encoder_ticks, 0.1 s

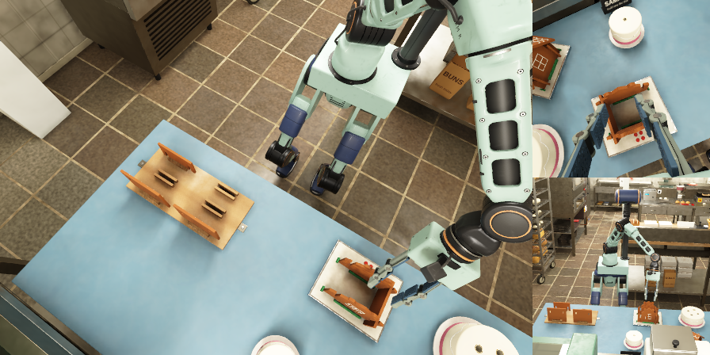R joints -21 37 24 92 127 -47 86, 581 301 191, 47 -10 -88, -22 -98 0, 48. Torso joints 305. Base. Camera 729 47 819, -36 -14 -92, -48 88 5
1808,2465,2321,3093,3497,1510,3025,48,305,0,0,2048

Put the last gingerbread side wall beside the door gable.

1848,2457,2305,3087,3517,1495,3033,48,305,0,0,2048
